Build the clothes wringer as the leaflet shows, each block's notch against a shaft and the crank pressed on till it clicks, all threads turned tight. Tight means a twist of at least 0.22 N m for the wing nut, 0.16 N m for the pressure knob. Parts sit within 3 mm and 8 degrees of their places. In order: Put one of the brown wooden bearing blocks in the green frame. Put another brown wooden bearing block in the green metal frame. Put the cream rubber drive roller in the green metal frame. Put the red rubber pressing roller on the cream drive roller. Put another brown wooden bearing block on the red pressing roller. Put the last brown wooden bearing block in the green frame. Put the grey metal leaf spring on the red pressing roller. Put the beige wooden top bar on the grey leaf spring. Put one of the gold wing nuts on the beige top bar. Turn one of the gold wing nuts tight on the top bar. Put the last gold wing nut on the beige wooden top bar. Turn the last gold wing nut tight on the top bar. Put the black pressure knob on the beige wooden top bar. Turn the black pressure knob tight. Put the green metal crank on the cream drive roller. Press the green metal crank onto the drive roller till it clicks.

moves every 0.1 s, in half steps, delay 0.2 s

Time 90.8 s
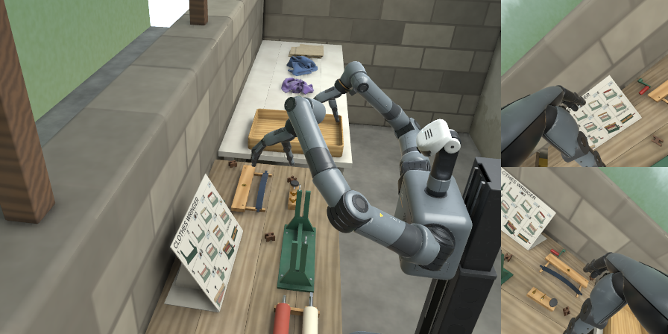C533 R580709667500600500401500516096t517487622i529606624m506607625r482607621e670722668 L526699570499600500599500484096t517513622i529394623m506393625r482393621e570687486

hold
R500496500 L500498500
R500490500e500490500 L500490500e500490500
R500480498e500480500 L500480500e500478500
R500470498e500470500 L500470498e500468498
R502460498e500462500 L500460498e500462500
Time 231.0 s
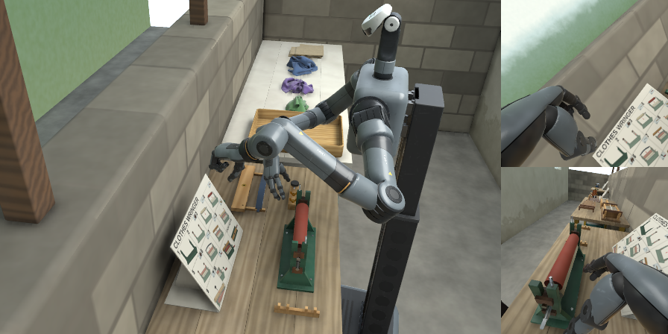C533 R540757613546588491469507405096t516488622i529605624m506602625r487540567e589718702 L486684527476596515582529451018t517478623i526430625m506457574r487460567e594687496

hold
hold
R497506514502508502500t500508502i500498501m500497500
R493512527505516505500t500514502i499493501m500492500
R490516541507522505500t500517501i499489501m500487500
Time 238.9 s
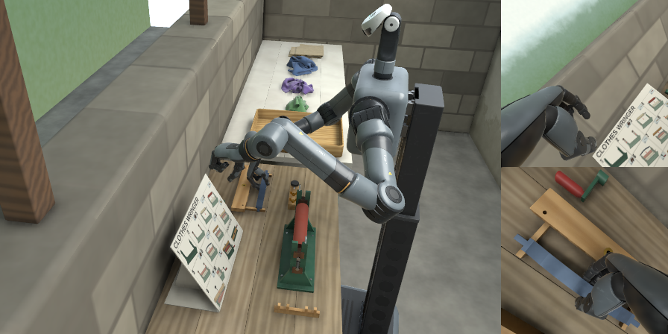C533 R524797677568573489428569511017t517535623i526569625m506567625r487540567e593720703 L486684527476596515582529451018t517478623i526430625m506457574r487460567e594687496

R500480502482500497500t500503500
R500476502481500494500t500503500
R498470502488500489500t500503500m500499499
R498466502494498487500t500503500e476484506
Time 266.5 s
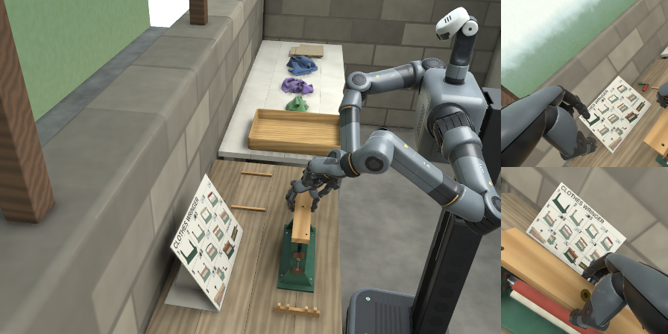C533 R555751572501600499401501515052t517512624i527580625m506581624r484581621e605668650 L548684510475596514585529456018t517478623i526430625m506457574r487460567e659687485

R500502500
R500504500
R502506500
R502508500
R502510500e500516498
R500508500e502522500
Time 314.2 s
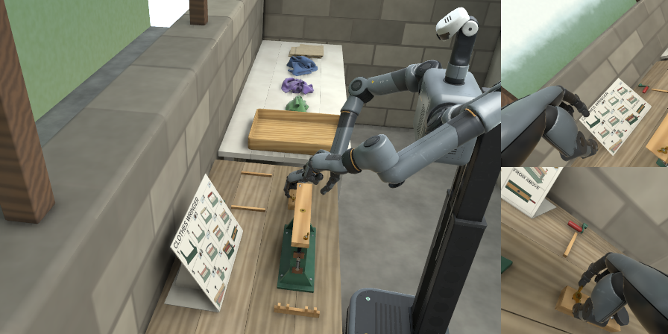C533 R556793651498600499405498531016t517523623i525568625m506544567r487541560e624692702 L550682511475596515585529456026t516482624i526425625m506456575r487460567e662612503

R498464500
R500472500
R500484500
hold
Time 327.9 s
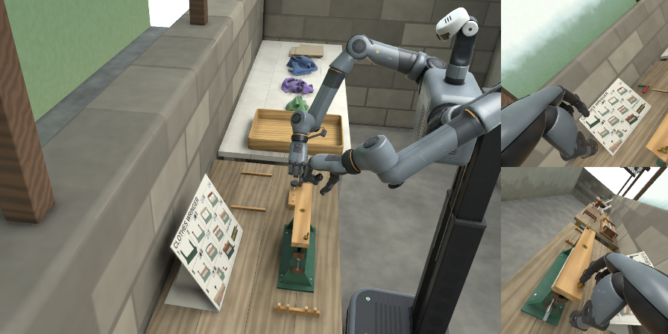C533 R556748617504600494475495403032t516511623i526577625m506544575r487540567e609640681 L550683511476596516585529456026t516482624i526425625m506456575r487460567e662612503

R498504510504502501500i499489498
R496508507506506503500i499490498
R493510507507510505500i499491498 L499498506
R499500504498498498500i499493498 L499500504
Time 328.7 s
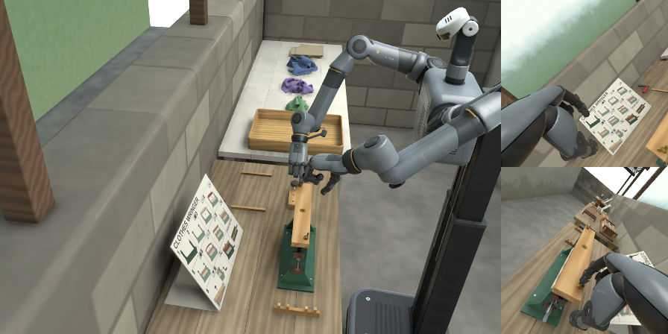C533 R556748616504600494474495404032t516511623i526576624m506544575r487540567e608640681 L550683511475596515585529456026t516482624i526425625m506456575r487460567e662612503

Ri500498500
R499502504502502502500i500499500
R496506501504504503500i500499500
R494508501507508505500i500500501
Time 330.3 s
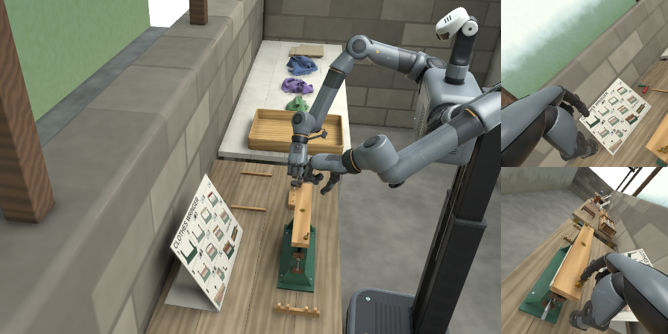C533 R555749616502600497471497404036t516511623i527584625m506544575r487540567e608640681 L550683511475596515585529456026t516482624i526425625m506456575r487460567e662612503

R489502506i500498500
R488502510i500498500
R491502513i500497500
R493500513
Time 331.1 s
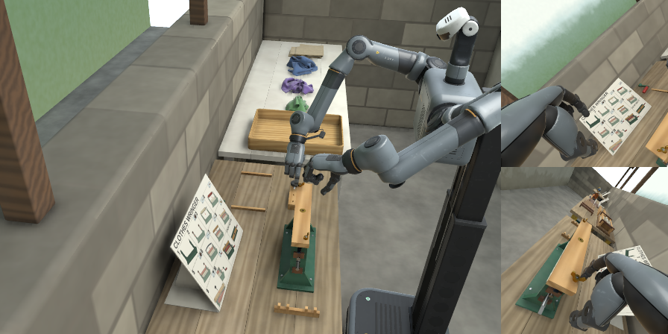C533 R552750618501600498469498405036t516511623i527584625m506544575r487540567e608641680 L550683511475596515585529456026t516482624i526425625m506456575r487460567e662612503

R503502515i500494499
R506500513i499494500
R508500512
R510500510
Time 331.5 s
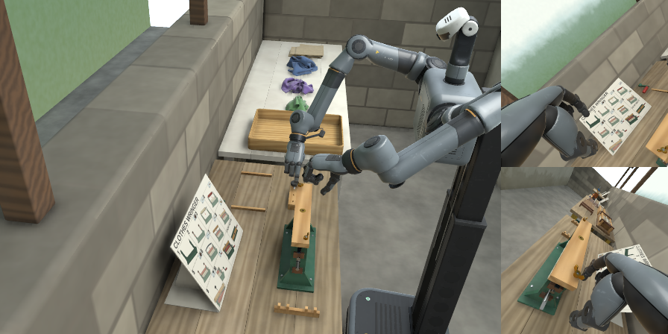C533 R552750621501600498469498405036t516511623i527583624m506544575r487540567e609640682 L550683511475596515585529456026t516482624i526425625m506456575r487460567e662612503

R513500509i500495500
R515500507
R515500505
R516500501
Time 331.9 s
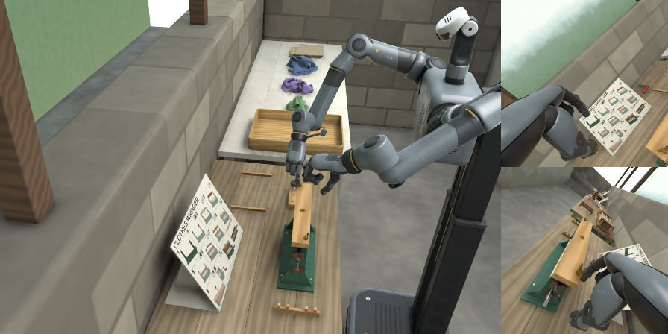C533 R554750623500600498469498405034t516511623i527581625m506544575r487540567e609640684 L550683511475596515585529456026t516482624i526425625m506456575r487460567e662612503

R515500499i500498500
R515500497i500499501
R516500493i500500501
R514500491
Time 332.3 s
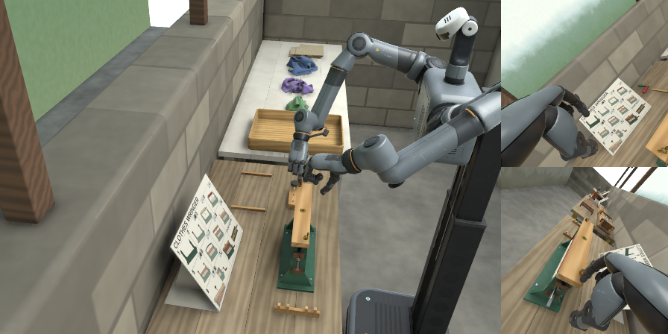C533 R556750623500600498468498405033t516511623i526578625m506544575r487540567e610639686 L550683512476596515585529456026t516482624i526425625m506456575r487460567e662612503

R514502491i500502500
R513502488
R511502486i500503500
R500500502500500500500i500503500
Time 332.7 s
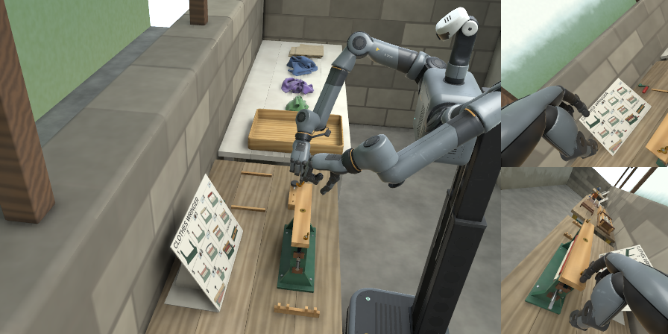C533 R558750622500600498468498405033t516511623i526579625m506544575r487540567e611639687 L550683512476596515585529456026t516482624i526425625m506456575r487460567e662612503

Ri500504500
Ri500504499
Ri500501499
hold
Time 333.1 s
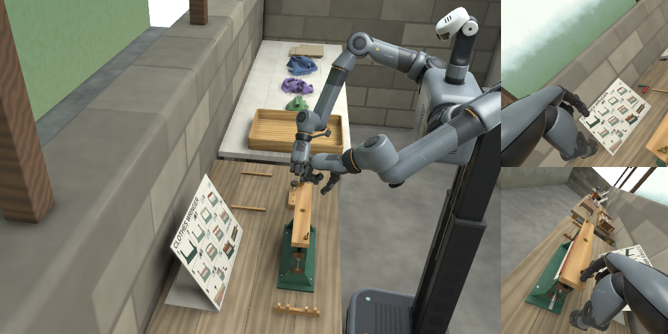C533 R558750622500600498468498405034t516511623i527581625m506544575r487540567e611640688 L550683512475596515585529456026t516482624i526425625m506456575r487460567e662612503

Ri500502500
R500498500
R504496501
R506496499
R505498495
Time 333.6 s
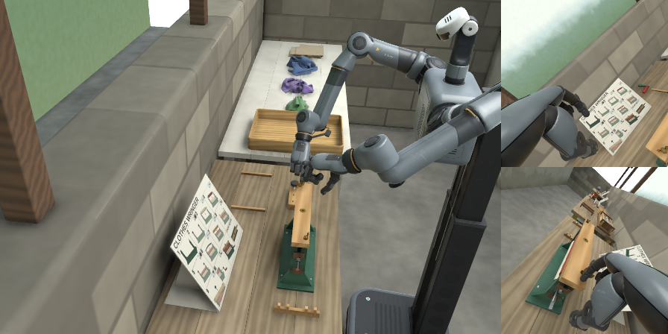C533 R558750622500600498468498405034t516511623i527581625m506544575r487540567e611639687 L550683511475596515585529456026t516482624i526425625m506456575r487460567e662612503

R506500491
R506500489
R507500487i500502501
R505500485i500503501
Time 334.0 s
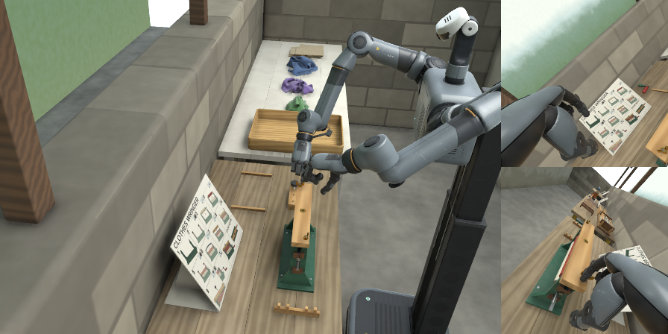C533 R559749621500600498468498405034t516511623i527580625m506544575r487540567e611639688 L550683512475596515585529456026t516482624i526425625m506456575r487460567e662612503

R505500483
R503502484i500505500
R499502484i501506500
R495502485
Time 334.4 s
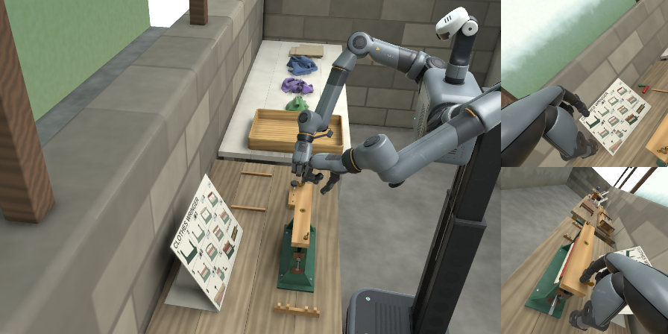C533 R559749619500600497468498405033t516511623i526578625m506544575r487540567e611639687 L550683512475596515585529456026t516482624i526425625m506456575r487460567e662612503

R493500486i501507499
R490500490
R489500494
R491500494i500503500
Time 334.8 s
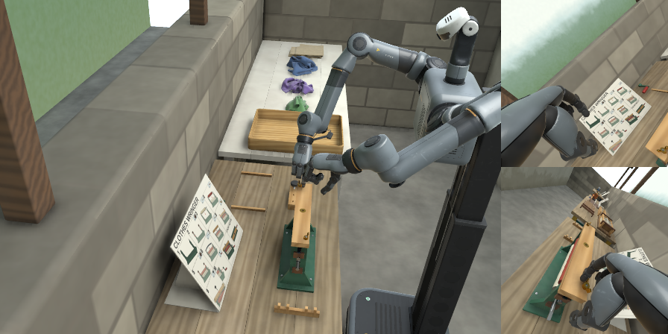C533 R559749616500600498469498405035t516511623i527582625m506544575r487540567e610640685 L550683512475596515585529456026t516482624i526425625m506456575r487460567e662612503

R489500496
R486500497
R486500499i500500501
R488500500
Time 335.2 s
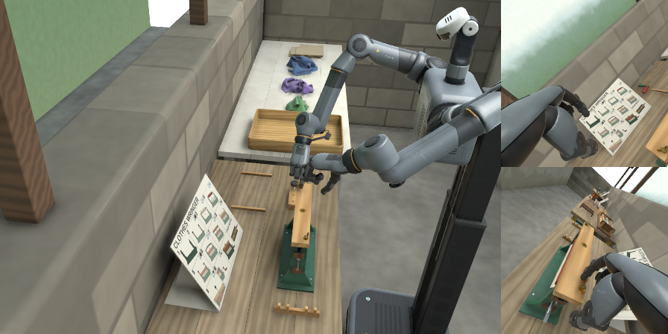C533 R556749615500600498469498405036t516511623i527585625m506544575r487540567e609640682 L550683511475596515585529456026t516482624i526425625m506456575r487460567e662612503

R489500504i500497500
R491500506i500496500
R491500506i500496499
R492500509i500495500
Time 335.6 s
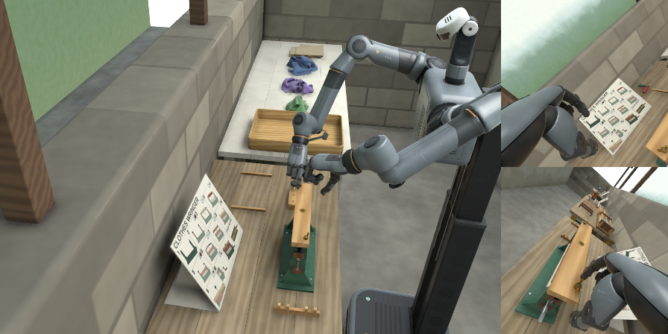C533 R554749615500600498468498405037t516511623i527586625m506544575r487540567e608640681 L550683511475596515585529456026t516482624i526425625m506456575r487460567e662612503

R494502511i500495500 L500500502
R494502509i500496500 L500500500
R494500509i500499500
R496498509i500501500
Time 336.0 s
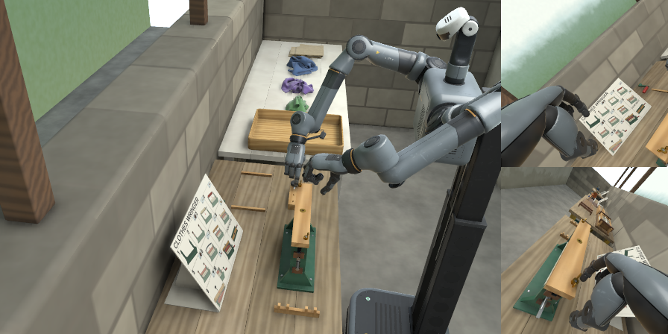C533 R552749617500600498468498405034t516511623i527581625m506544575r487540567e608640680 L550683512475596515585529456026t516482624i526425625m506456575r487460567e662612503

R498498510
R500500510
R502502513
R504500513
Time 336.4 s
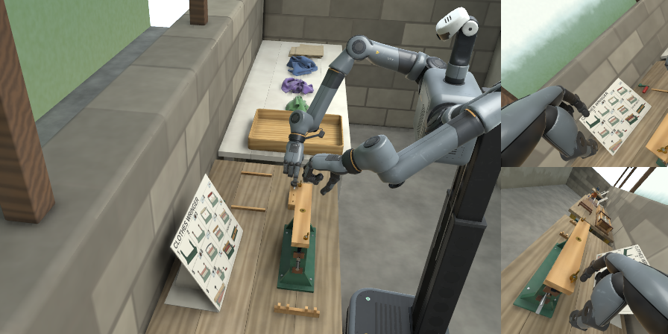C533 R551749619500600498468498405034t516511623i527581625m506544575r487540567e608640681 L550683511475596515585529456026t516482624i526425625m506456575r487460567e662612503

R504500511
R504500511
R506500509
R509500508
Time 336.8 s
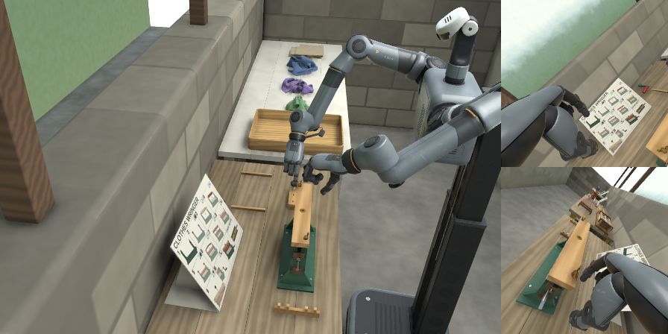C533 R552749621500600498468498405034t516511623i527581625m506544575r487540567e609640682 L550683511475596515585529456026t516482624i526425625m506456575r487460567e662612503

R511500506
R511500506
R509498504
R512500500
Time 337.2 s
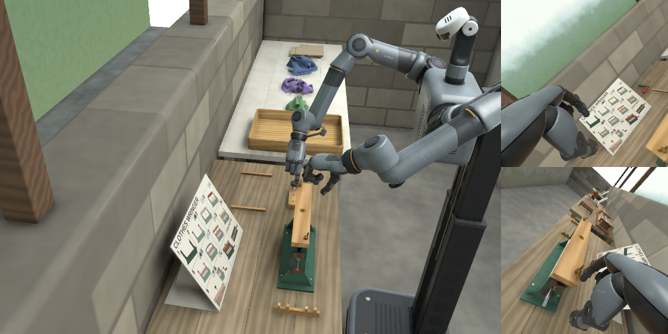C533 R554749623500600498468498405034t516511623i527581625m506544575r487540567e610640684 L550683511475596515585529456026t516482624i526425625m506456575r487460567e662612503

R510500500
R510500500
R513500496
R515500495
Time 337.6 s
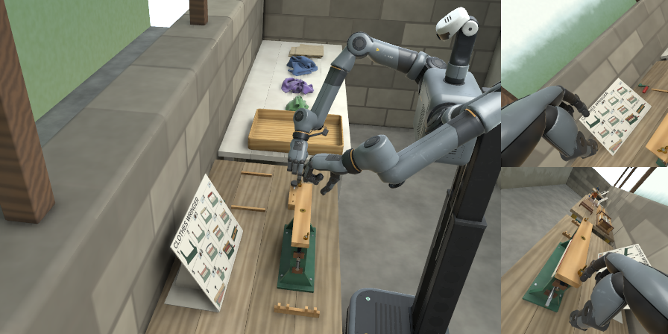C533 R555749623500600498468498405034t516511623i527581625m506544575r487540567e610639686 L550683511475596515585529456026t516482624i526425625m506456575r487460567e662612503

R515500495i500501500
R514500493
R512500490
R511500488
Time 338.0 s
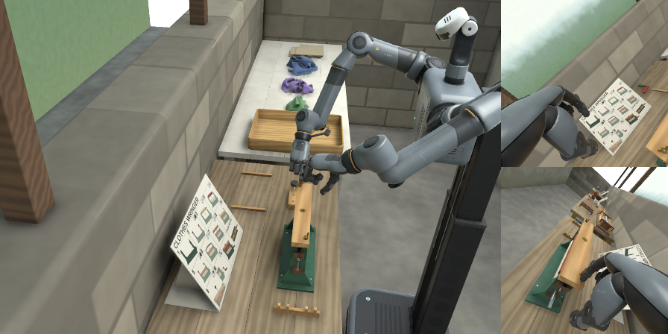C533 R558749623500600498468498405034t516511623i527581625m506544575r487540567e611639688 L550683511476596515585529456026t516482624i526425625m506456575r487460567e662612503

R509500485
R507502485i500503500
R505502485
R505502485
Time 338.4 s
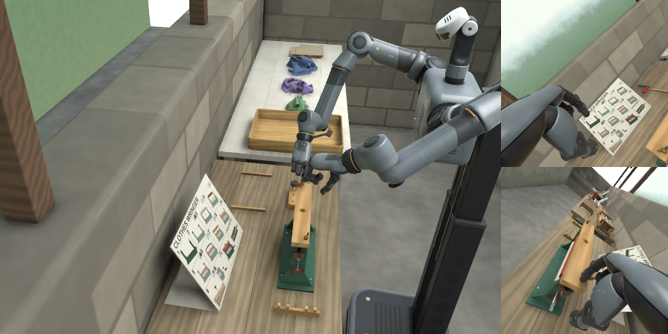C533 R559749621500600498468498405033t516511623i526579625m506544575r487540567e611639688 L550683512475596515585529456026t516482624i526425625m506456575r487460567e662612503

R501500484i500505500
R499500485
R494500487i501506500
R493500486
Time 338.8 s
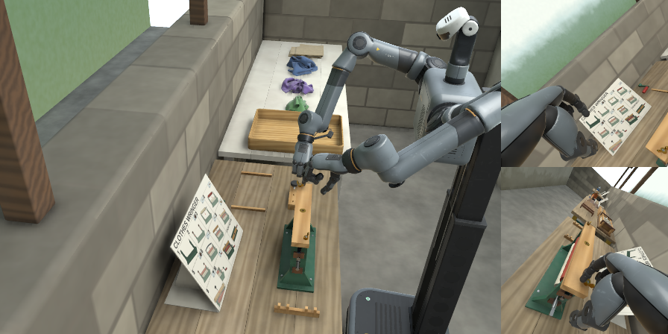C533 R560749618500600498468498405033t516511623i526579625m506544575r487540567e610640687 L550683512475596515585529456026t516482624i526425625m506456575r487460567e662612503

R490500488 L500500500
R487500491i500504500
R489500492
R489500494
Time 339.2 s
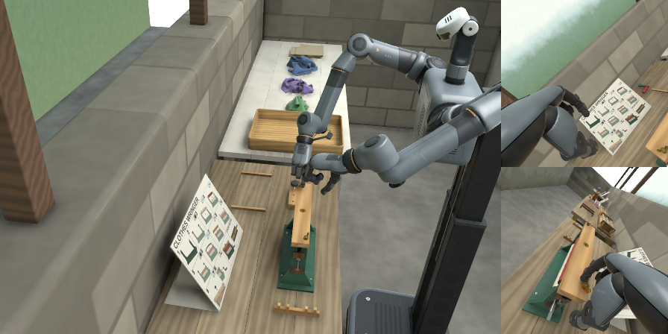C533 R558749616500600498469498405035t516511623i527582625m506544575r487540567e610640685 L550683511475596515585529456026t516482624i526425625m506456575r487460567e662612503

R486500497
R486500499
R488500500i500501500
R487500502i500499500
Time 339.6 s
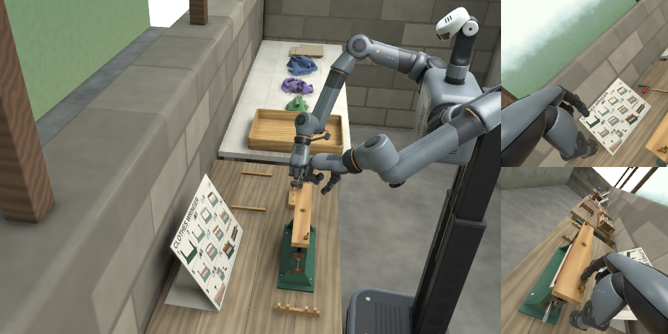C533 R556749615500600498469498405036t516511623i527584625m506544575r487540567e609640682 L551683511475596515585529456026t516482624i526425625m506456575r487460567e662612503

R489500506i500497500
R491500506i500496500
R492500509 L500500502
R494500509i500495500
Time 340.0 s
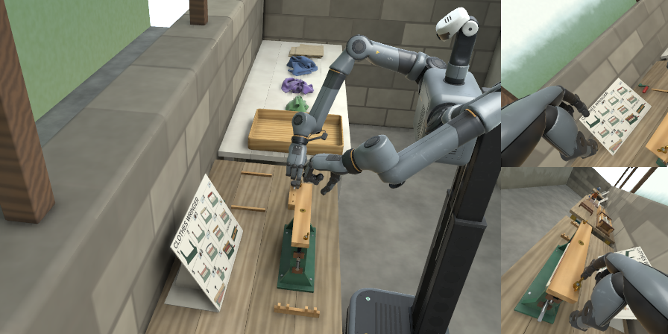C533 R553749615500600498468498405037t516511623i527586625m506544575r487540567e608640680 L550683511475596515585529456026t516482624i526425625m506456575r487460567e662612503

R494500511
R494500509
R496500509i500500499
R498500510i500501500
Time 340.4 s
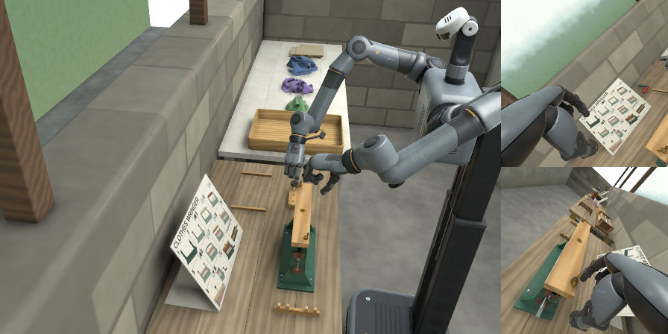C533 R552749617500600498468498405035t516511623i527581625m506544575r487540567e608641680 L550683511475596515585529456026t516482624i526425625m506456575r487460567e662612503

R500500512
R502500513
R504500511 L502498500
R504500511
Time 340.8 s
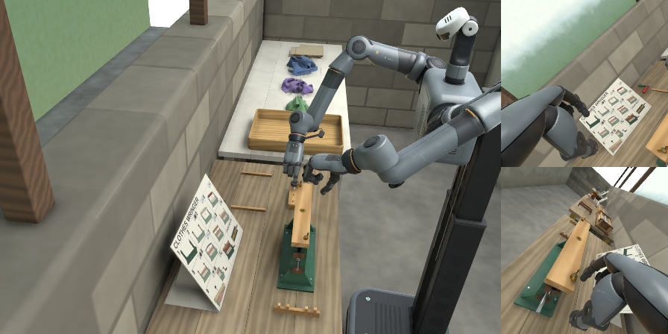C533 R551749619500600498468498405035t516511623i527582625m506544575r487540567e608641681 L550683511475596515585529456026t516482624i526425625m506456575r487460567e662612503

R504500511
R506500509 L500500500
R509500508
R509500506
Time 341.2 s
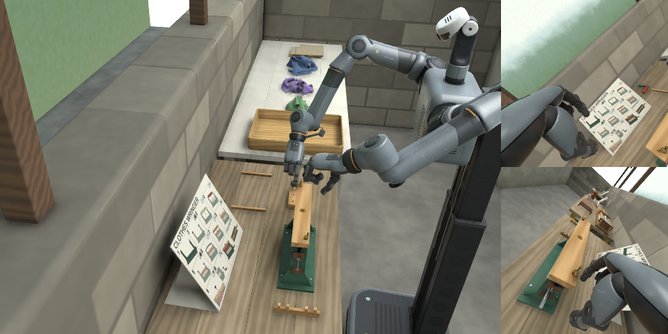C533 R552749622500600498468498405035t516511623i527582625m506544575r487540567e609640683 L550683512475596515585529456026t516482624i526425625m506456575r487460567e662611504

R509500506
R509500504
R512500502
R512498500
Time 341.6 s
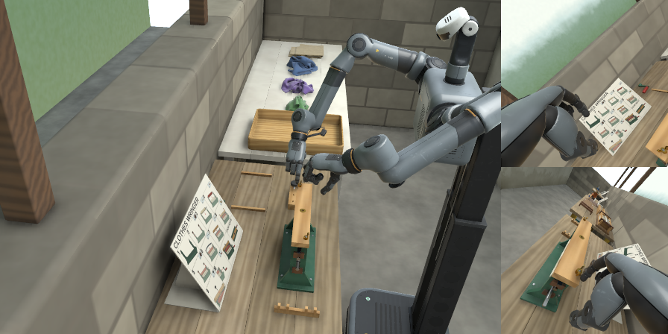C533 R554750623500600498468498405035t516511623i527582625m506544575r487540567e610640685 L550683511475596515585529456026t516482624i526425625m506456575r487460567e662612503

R510498500
R513500498
R515500495
R515500495
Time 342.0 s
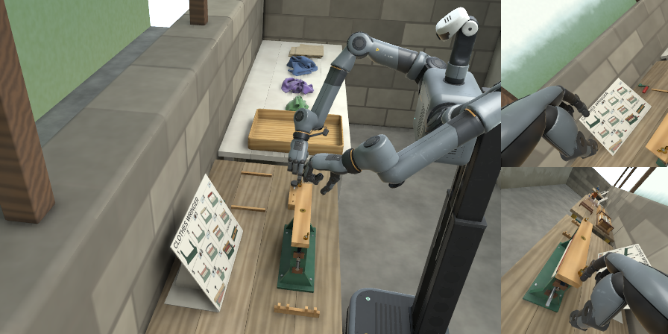C533 R556749623500600498468498405035t516511623i527582625m506544575r487540567e610639687 L550683511476596515585529456026t516482624i526425625m506456575r487460567e662612503

R514500493i500499500
R514500491
R513502488
R511502488
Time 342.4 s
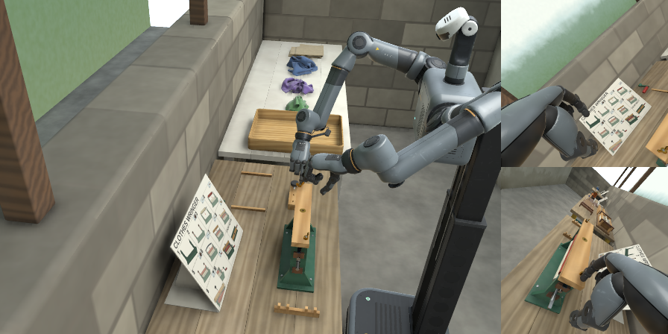C533 R558749622500600498468498405034t516511623i527581625m506544575r487540567e611639688 L550683512476596515585529456026t516482624i526425625m506456575r487460567e662612503

R509502485
R507502485i500503500
R505502485
R503502484i500505500
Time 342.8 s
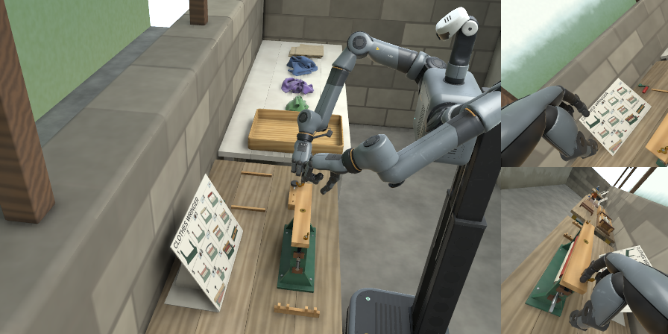C533 R559749620500600498468498405033t516511623i526578625m506544575r487540567e611640688 L550683512475596515585529456026t516482624i526425625m506456575r487460567e662612503

R499500485i501506500
R495500485
R493500486i501507500
R492500488
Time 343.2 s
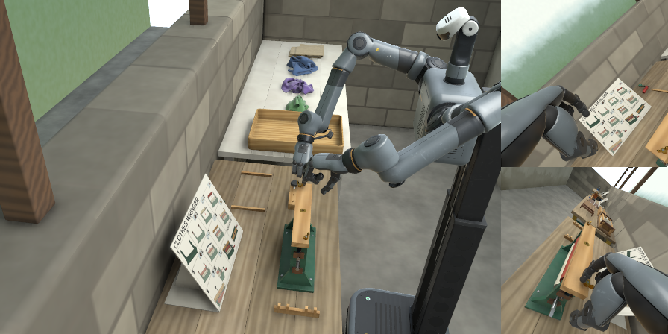C533 R559749618500600498468498405033t516511623i526579625m506544575r487540567e610640687 L550682512475596515585529456026t516482624i526425625m506456575r487460567e662612503

R489500492
R487500491
R489500494
R488500498
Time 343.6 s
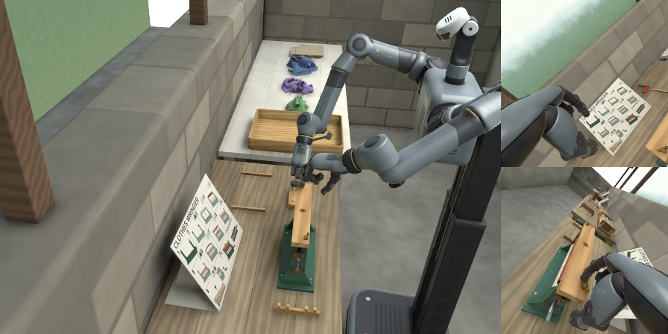C533 R558749616500600498469498405035t516511623i527583625m506544575r487540567e609640684 L550683511475596515585529456026t516482624i526425625m506456575r487460567e662612503

R486500499i500502500
R486500499i500501500
R487500502
R489500504i500498500
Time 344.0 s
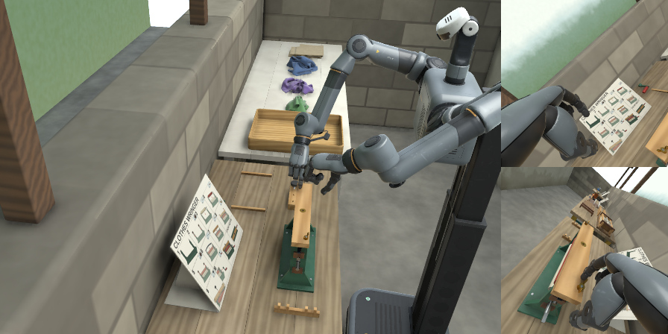C533 R555749615500600498469498405036t516511623i527585625m506544575r487540567e609640682 L550683511475596515585529456026t516482624i526425625m506456575r487460567e662612503

R491500506i500496500
R490500508
R492500509i500495500
R496500511i500495500 L500500502
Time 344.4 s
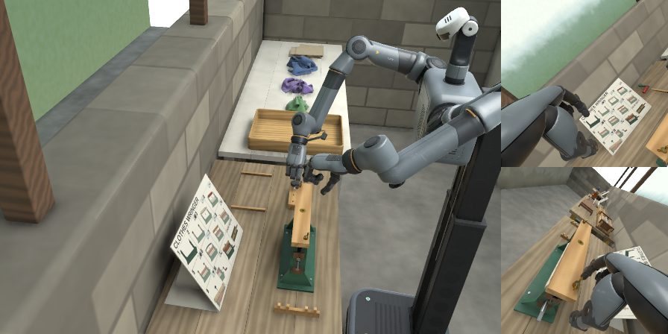C533 R553749615500600498468498405037t516511623i527586625m506544575r487540567e608641680 L550683511475596515585529456026t516482624i526425625m506456575r487460567e662612503

R496500511i500496500
R496500509i500499500 L502500500
R498500508
R500500510i500501500
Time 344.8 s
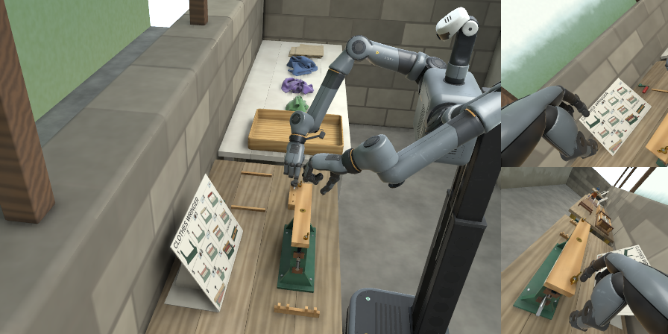C533 R551749618500600498468498405034t516511623i527580625m506544575r487540567e608641681 L550683512475596515585529456026t516482624i526425625m506456575r487460567e662612503

R500500512
hold
hold
hold
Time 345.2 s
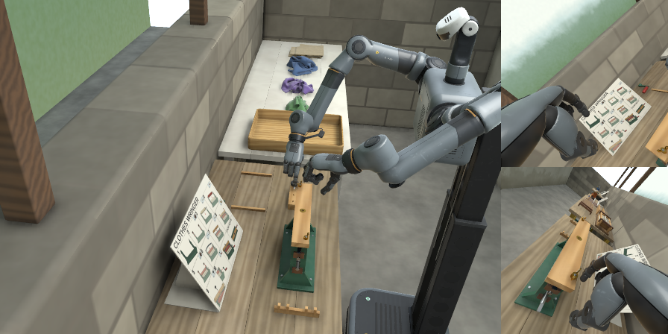C533 R551750620500600498468498405034t516511623i527581625m506544575r487540567e608641681 L550683512475596515585529456026t516482624i526425625m506456575r487460567e662612503

R500486500t501504500i500496500e502484492
R500472498500498500500t500509500i499491500
R504470493500490500500t500512500i499488500
R505478485500478500500t500511500i499488500
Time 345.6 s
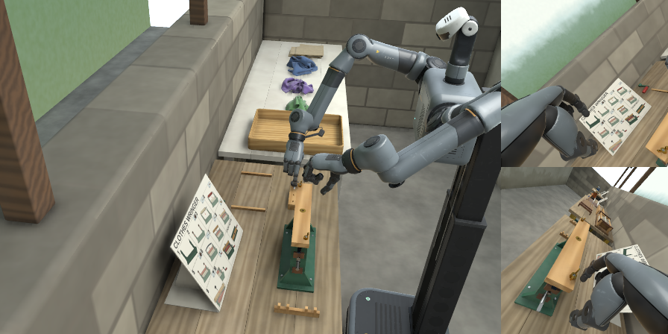C533 R551748620500600498468498405032t517513623i526579625m506544575r487540567e609640681 L550683512475596515585529456026t516482624i526425625m506456575r487460567e662612503

R506488479498472500500t500509500i499495500
R507496477498468498500t500502500i499496500e491516482
R507500477498466498500t500502500e491526486
R506502479498468498500i500497500e491528486
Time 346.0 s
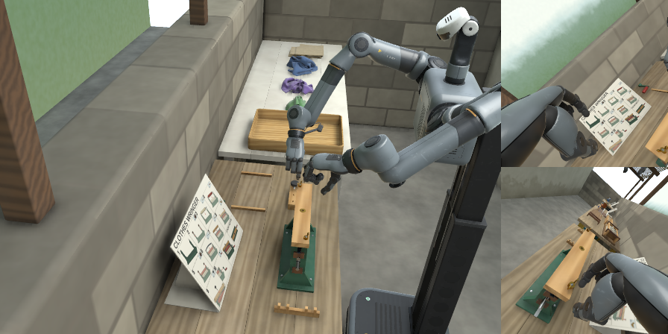C533 R552744616501600497485497401013t517525624i525567625m506544575r487540567e608636677 L550683511475596515585529456026t516482624i526425625m506456575r487460567e662612503

R508504479498470498500t501504499i500495499m500500497r500500498e490532488
R508508481498472500500t501500500i500499500m500500501r500501500e490536490
R505520487500482500500t500501500i500501500m500500501r500500501e493540496
R501528496500492500500r500500501e495540505
